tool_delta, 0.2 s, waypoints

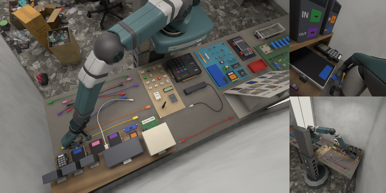R -348 860 55, 7 96 -26, -90 -5 -43, 2, tips 17 34 108, 19 56 108, 7 45 63. Base. Camera 1690, 3 93 38, 100 -3 0

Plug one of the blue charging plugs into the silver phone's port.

R501501501500500500498t504524484i505479483m500500500 B500500500
